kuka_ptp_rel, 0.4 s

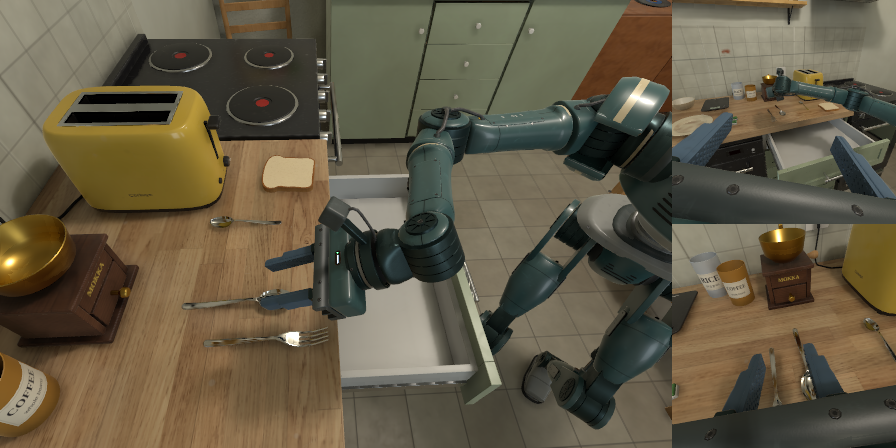R joints 90 43 -76 73 -155 88 68, 670 -443 288, 56 -68 -47, -74 -67 9, 44. L joints 57 24 -3 136 -100 83 2, 362 76 447, 44 -89 -9, -88 -41 -25, 110. Torso joints 302. Camera 791 -237 697, -48 -41 -78, -67 74 2

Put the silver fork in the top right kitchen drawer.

R: PTP_REL {A1 -1.18, A2 -5.69, A3 3.20, A4 -13.76, A5 11.90, A6 -3.29, A7 -4.92}
R: GRIP(37.7)
L: PTP_REL {A1 0.01, A2 -0.11, A3 0.06, A4 -0.02, A5 -0.03, A6 0.11, A7 -0.02}
